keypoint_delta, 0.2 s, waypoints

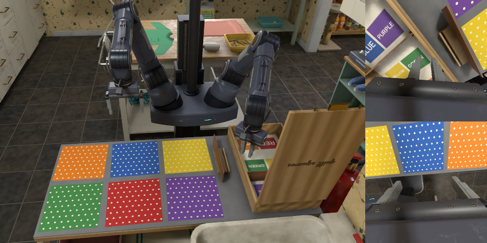R -210 726 982, 0 100 0, -99 0 -11, 110. L 268 838 867, 0 100 0, -80 0 60, 22. Base. Camera 946, 1 62 78, 100 -2 0

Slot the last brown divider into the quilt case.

R500500500500500500500500500 L460501517495499490506499511 B500500500
